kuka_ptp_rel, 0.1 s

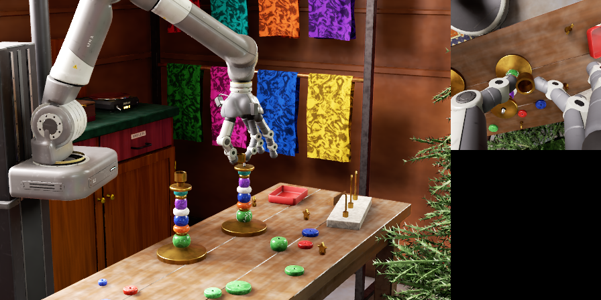R joints -4 16 20 110 -24 65 -42, 511 180 192, 0 0 -100, 62 78 0, 23, tips 0 -25 175, 30 99 175, 0 21 178, -30 95 176. Torso joints 733. Camera 934 -1740 669, -23 95 -23, 97 24 0

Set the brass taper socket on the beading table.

PTP_REL {A1 -1.38, A2 1.26, A3 -0.70, A4 0.39, A5 -0.06, A6 -1.41, A7 5.38}
GRIP(8.5)
